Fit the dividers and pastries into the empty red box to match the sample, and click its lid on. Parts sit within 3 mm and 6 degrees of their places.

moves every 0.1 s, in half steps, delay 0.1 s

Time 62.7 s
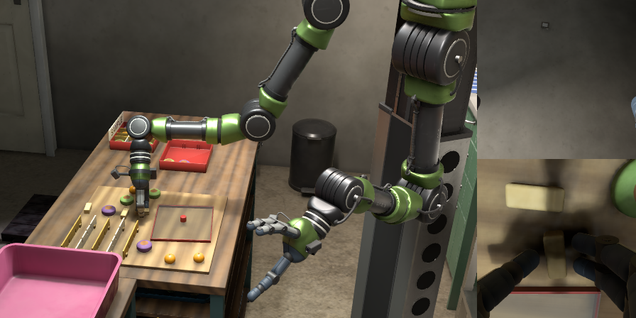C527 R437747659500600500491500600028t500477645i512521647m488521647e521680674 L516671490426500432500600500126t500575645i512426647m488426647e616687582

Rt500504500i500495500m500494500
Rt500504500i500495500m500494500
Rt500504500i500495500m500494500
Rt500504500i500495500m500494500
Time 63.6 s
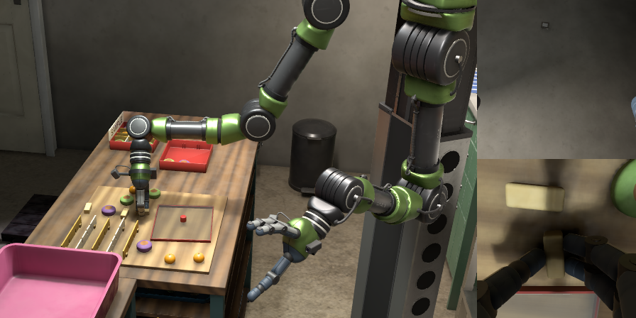C527 R437747659500600500491500600014t500483646i512514647m488513647e521680674 L516671490426500432500600500126t500575645i512426647m488426647e616687582

R478436552501474513500
R457442587505458522500
R439456611511444531500
R433474622519434535500
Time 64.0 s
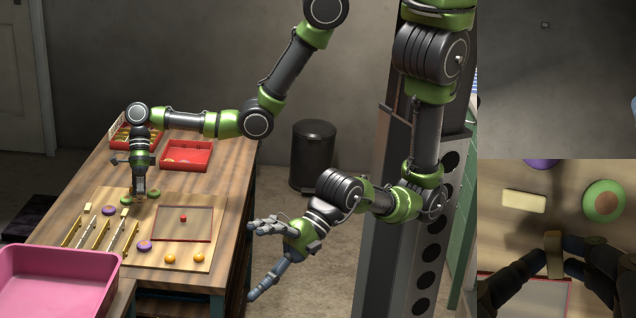C527 R434738666493600501478498598012t500483645i512513646m488512647e519679677 L516671490426500432499600500126t500575645i512426647m488426647e616687582

R439488621525424534500
R451494616533416528500
R465498607536412523500
R480500598538408515500
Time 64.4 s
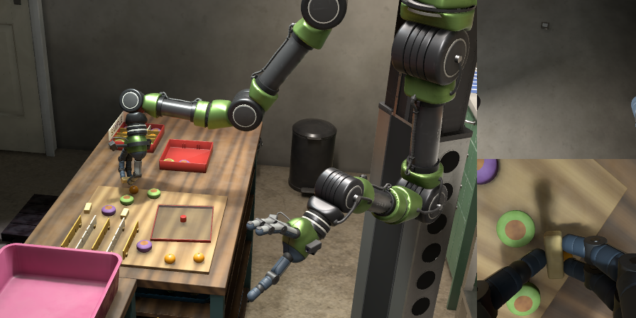C527 R422735688472596506442478579012t500484645i512513646m488512647e513675682 L515671490426500432500600500126t500575645i512426647m488426647e616687582

R493502591539408507500
R503500585539408499500
R512498581537408492500
R523496579534406485500
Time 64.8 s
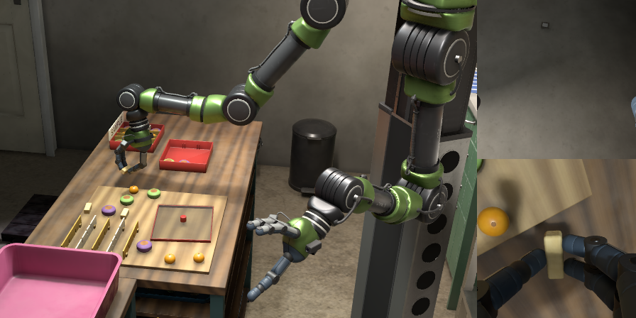C527 R420735704462592508413462531012t500484645i512513646m488512647e510672685 L516671490426500432500600500126t500575645i512426647m488426647e616687582

R534496576533406481500
R544494576530408476500i500498500
R554494576528408469500
R564494580524410467500
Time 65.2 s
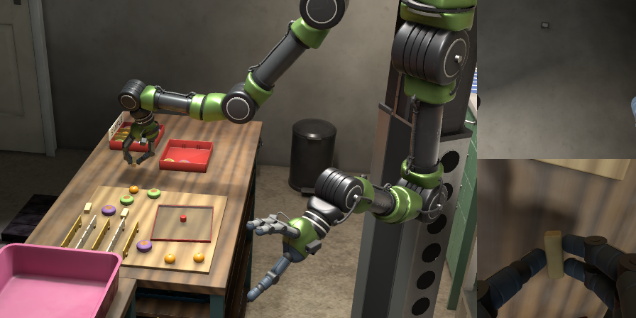C527 R424735717467594506408470474012t500484645i512513646m488512647e510672687 L515671490426500432500600500126t500575645i512426647m488426647e616687582

R571496584519408463500
R577498592514408464500
R580502598510406467500
R576506606505410470500
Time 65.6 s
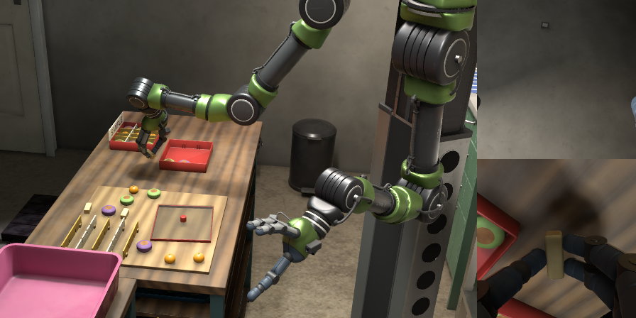C527 R436734732485599503432492427012t500484645i512513647m488512647e514674689 L515671490426500432500600500126t500575645i512426647m488426647e616687582

R564510607503418478500
R547514599501432486500
R533518581500448492500
R520518558501464496500
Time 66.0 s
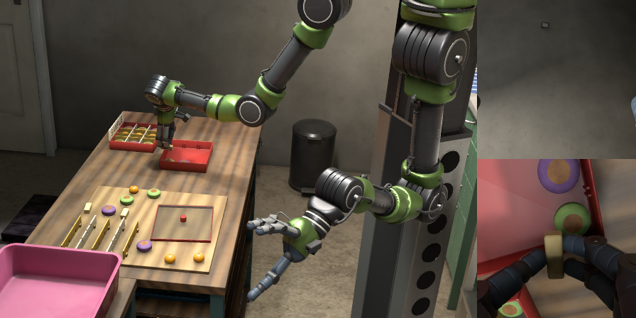C527 R447736749499600500474500403012t500484645i512513647m488512647e521677694 L516671490426499432500600500126t500575645i512426647m488426647e615687582

R509510531500480500500
hold
hold
hold
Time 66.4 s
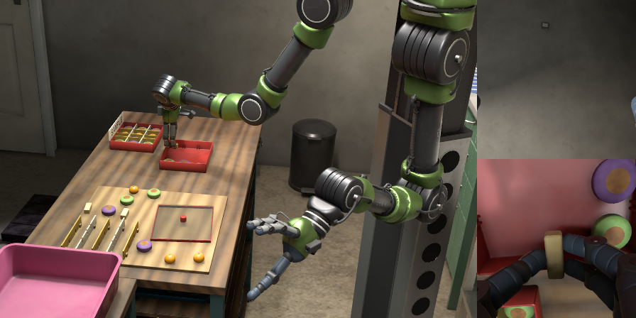C527 R450739757500600499490500400012t500484645i512513647m488512647e522677696 L515671491426500432500600500126t500575645i512426647m488426647e615687582

hold
R502498500
R502502500
R502514498502498500500
R503524497500496500500
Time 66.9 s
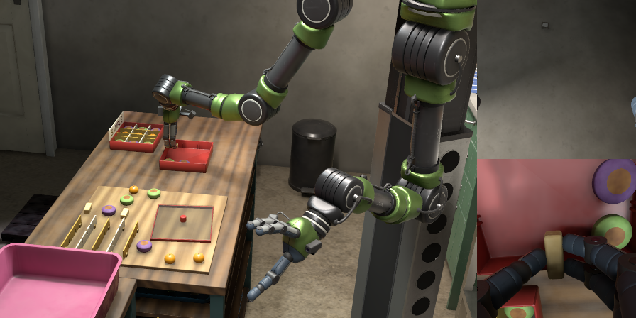C527 R450739757500600500490500400012t500484645i512513647m488512647e522677696 L515671490426499432500600500126t500575645i512426647m488426647e615687582

R501534496500494500500
R501536496
R502534498t500504499i500497499m500498500
R502528498
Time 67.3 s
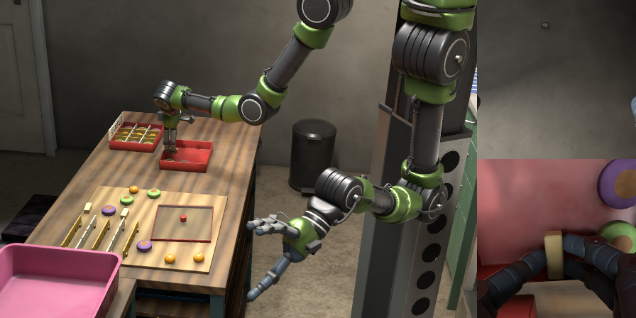C527 R450744757500600500493500400012t500484645i512513647m488512647e522677696 L515671490426500432500600500126t500575645i512426647m488426647e615687582

R502518498
R502510498
hold
hold
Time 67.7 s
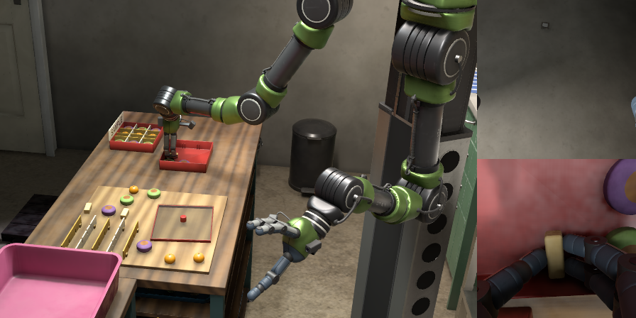C527 R450749757500600500493500400012t500484645i512513647m488513647e522677696 L515671490426500432500600500126t500575645i512426647m488426647e615687582

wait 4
R502498498
hold
hold
Rt500502499i500498499m500498499
Rt500501500i500499500m500499500
Rt500499500i500501500m500501500
Rt500497500i500503500m500503500
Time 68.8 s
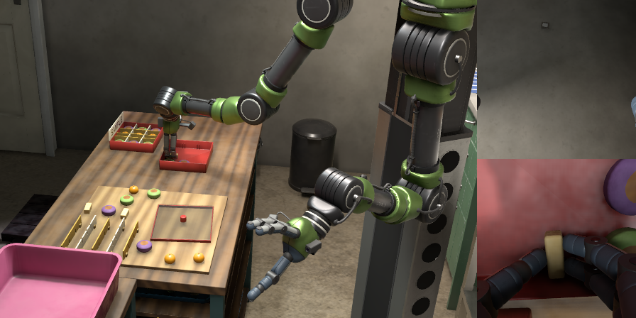C527 R450749756500600500493500400013t500484646i512513647m488513647e522677696 L515671490426500432500600500126t500575645i512426647m488426647e615687582

Rt500496500i500504500m500504500
Rt500495500i500506500m500507500
Rt500497500
Rt500499500
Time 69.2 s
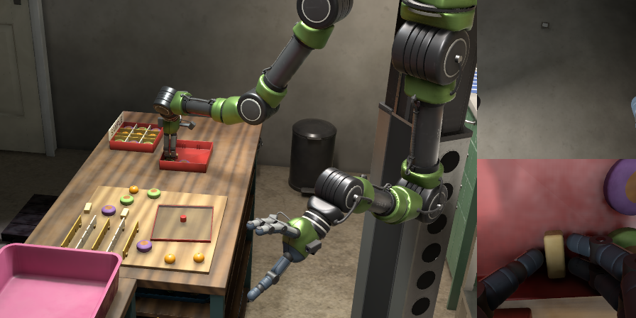C527 R450749756500600500493500400022t500479646i512518647m488518647e522677696 L515671490426500432500600500126t500575645i512426647m488426647e615687582

Rm500501499
hold
R502498498496500501500
R503496503481500502500
R503492505469500503500
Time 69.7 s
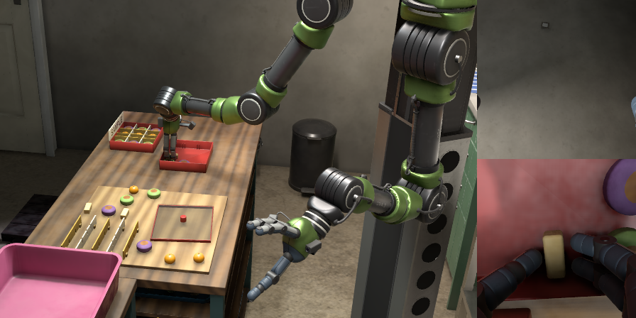C527 R450749756500600498493498400024t500479646i512520647m488520646e522677696 L515671490426500432500600500126t500575645i512426647m488426647e615687582

R503490507460500503500
R503490505456500502500
R504492501456500502500
R503492497456500504500
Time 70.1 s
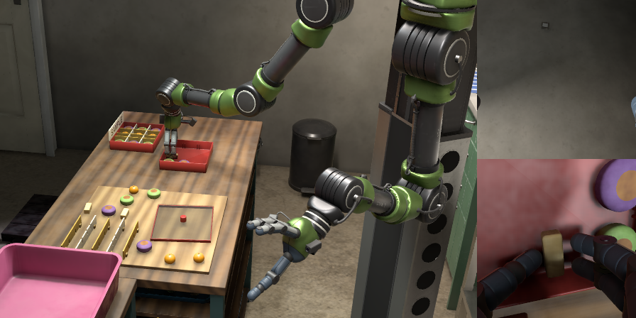C527 R450748757499597476493475403024t500479646i512520647m488520646e519673703 L515671491426499432500600500126t500575645i512426647m488426647e615687582

R502492492456500504500
R500492490460500503500
R502492492
hold
